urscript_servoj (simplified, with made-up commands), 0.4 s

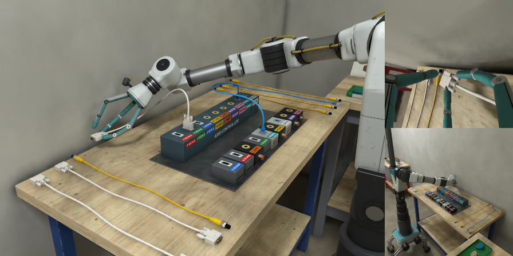R joints 74 24 -92 49 -45 36 -69, 801 45 62, 38 72 -59, -27 -52 -81, 39, tips 0 -30 200, 21 11 200, -22 9 201. Torso joints 369. Base. Camera -15 709 532, 52 -75 -41, -82 -57 0
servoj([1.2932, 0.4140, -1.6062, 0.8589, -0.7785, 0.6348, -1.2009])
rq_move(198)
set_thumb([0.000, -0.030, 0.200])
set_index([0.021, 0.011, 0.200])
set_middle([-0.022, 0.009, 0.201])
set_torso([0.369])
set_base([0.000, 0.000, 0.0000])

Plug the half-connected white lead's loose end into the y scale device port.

servoj([1.3761, 0.4504, -1.6999, 0.9354, -0.8119, 0.6410, -1.0940])
rq_move(220)
set_index([0.009, 0.009, 0.198])
set_middle([-0.009, 0.008, 0.198])
set_torso([0.370])
